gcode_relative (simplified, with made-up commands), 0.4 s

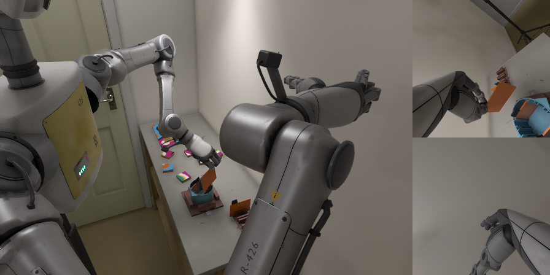R 645 -106 734, 24 97 -8, 97 -24 2, 104, tips 9 -10 133, 25 112 135, 7 113 135, -11 113 131. L 454 295 209, 36 27 -89, -71 70 -8, 0, tips 18 -45 133, 24 -60 133, 4 -57 131, -12 -67 131. Camera 420 -551 917, 2 83 -56, 100 -4 -2

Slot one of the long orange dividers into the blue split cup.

T1 G91 G1 X0.5 Y0.0 Z-0.2
T2 G91 G1 X-17.0 Y20.3 Z-20.3 A0.2 B0.1 C2.8 S0.0
